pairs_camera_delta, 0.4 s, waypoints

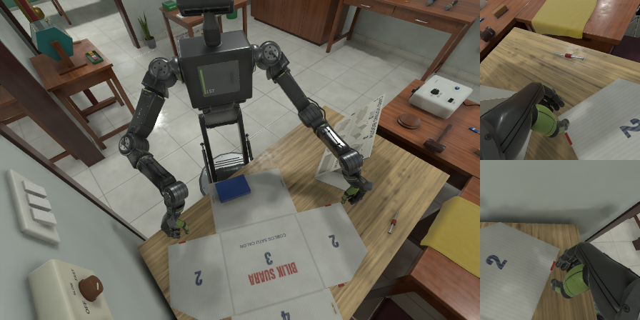R -231 293 873, 41 69 60, -91 37 19, 26, tips 15 27 124, 21 67 125, 4 68 125, -12 68 121, -27 70 109. L 457 174 927, -24 79 57, -95 -7 -30, 26, tips 15 -27 125, 21 -68 125, 4 -67 126, -12 -68 122, -27 -70 109. Base. Camera 939, -5 -59 -80

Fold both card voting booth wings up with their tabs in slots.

R: position x=-61 y=+45 z=-17 rotation rx=-0.5 ry=-4.1 rz=-5.4 grip=+1 thumb thumb_x=+0 thumb_y=+0 thumb_z=+0 index index_x=+0 index_y=+0 index_z=+0 middle middle_x=+0 middle_y=-1 middle_z=+0 ring ring_x=+0 ring_y=-1 ring_z=+0 little little_x=+0 little_y=+0 little_z=+0 | L: position x=+7 y=+27 z=+22 rotation rx=+0.2 ry=-0.2 rz=-0.9 grip=-1 thumb thumb_x=+0 thumb_y=+0 thumb_z=+0 middle middle_x=+0 middle_y=+0 middle_z=-1 ring ring_x=+0 ring_y=+1 ring_z=+0 little little_x=+0 little_y=+0 little_z=+0 | base forward=+0 left=+0 turn_left=+0.0
